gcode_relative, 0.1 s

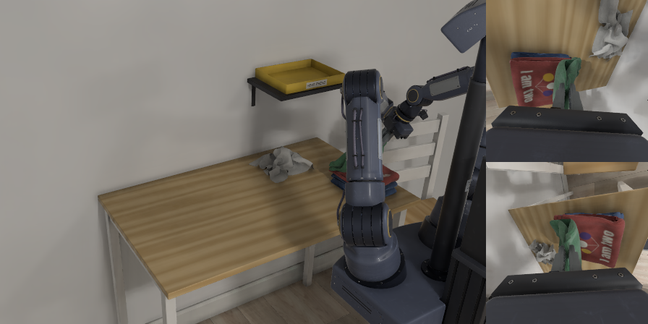R 482 -261 168, 45 19 -87, -89 10 -44, 7. L 482 -147 169, 45 -12 -88, 89 7 45, 8. Base. Camera -737 1049 985, 75 -46 -47, -51 -86 2

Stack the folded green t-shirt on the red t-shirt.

T1 G91 G1 X-6.7 Y0.3 Z-6.3 A0.0 B-0.5 C-0.3 S6.4
T2 G91 G1 X-6.7 Y-0.1 Z-6.2 A0.0 B-0.4 C0.0 S6.2
